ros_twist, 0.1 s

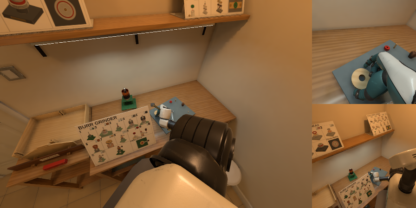R 339 -527 36, 41 9 -91, 21 -98 0, 43, tips 15 7 124, 15 88 126, 6 44 73, -10 40 66, -21 39 59. Base. Head -55 49. Camera 35 -70 773, 38 -54 -75, -82 -58 0

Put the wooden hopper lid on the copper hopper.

twist: {linear: {x: 0.000, y: 0.000, z: -0.007}, angular: {x: 0.00, y: 0.00, z: 0.00}}
gripper: {position: 0.044}
thumb: {thumb_x: 0.002, thumb_y: -0.042, thumb_z: 0.000}
index: {index_x: -0.007, index_y: 0.012, index_z: 0.000}
middle: {middle_x: 0.000, middle_y: 0.000, middle_z: 0.000}
ring: {ring_x: 0.000, ring_y: -0.010, ring_z: 0.008}
little: {little_x: 0.000, little_y: 0.000, little_z: 0.000}
cmd_vel: {linear: {x: 0.000, y: 0.000}, angular: {z: 0.00}}
head: {pan: 0.00, tilt: 0.00}
